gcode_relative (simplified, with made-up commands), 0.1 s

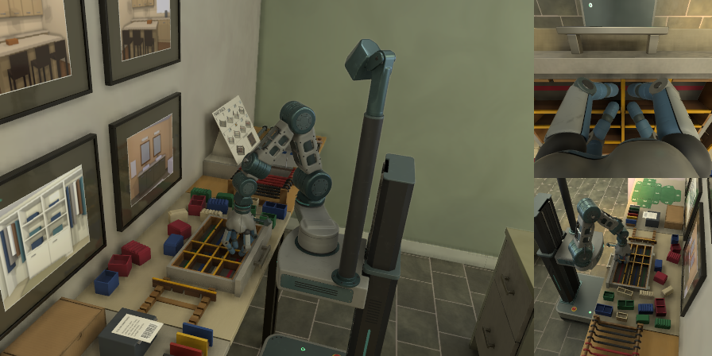R 338 27 836, 3 1 -100, 69 72 3, 29, tips 0 -24 156, 24 0 157, 0 24 157, -23 0 157. Base. Camera -83 1344 1749, 22 -88 -41, -96 -28 7

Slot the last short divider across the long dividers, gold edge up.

G91 G1 X5.1 Y6.8 Z8.9 A0.0 B0.0 C0.0 S31.4
M100 (thumb) 0.0 1.1 0.7
